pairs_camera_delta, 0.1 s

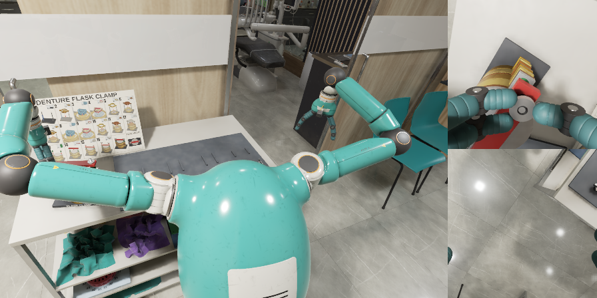R 385 -75 1042, -7 79 61, -87 -35 34, 126, tips 0 -75 146, 12 74 147, -12 74 147. L -625 41 880, -7 79 61, -62 -52 59, 14, tips 0 17 130, 12 -12 130, -12 -15 131. Base. Camera 810, 8 -79 -61

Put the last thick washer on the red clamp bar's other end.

L: position x=+0 y=+3 z=+2 grip=-14 thumb thumb_x=+0 thumb_y=-2 thumb_z=-1 index index_x=+0 index_y=+1 index_z=-1 middle middle_x=+0 middle_y=+3 middle_z=-1 | base forward=+0 left=+0 turn_left=+0.0
